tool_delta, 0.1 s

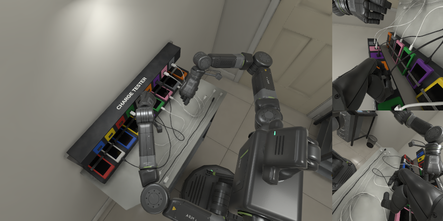R 113 888 541, 0 100 -1, -56 -1 -83, 11, tips 17 29 106, 18 65 108, 7 44 74, -10 41 66, -21 40 59. L -130 863 513, -56 72 40, -59 -1 -81, 5, tips 19 -32 106, 18 -60 108, 6 -45 63, -10 -43 56, -22 -42 51. Base. Camera 1049, -1 88 48, 100 1 0

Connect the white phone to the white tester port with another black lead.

R500500500500500500501t500500500i500500500m500500500l500500500 L502501501499500499503t500502500i500499500m500500500r500500500l500500500 B500500500
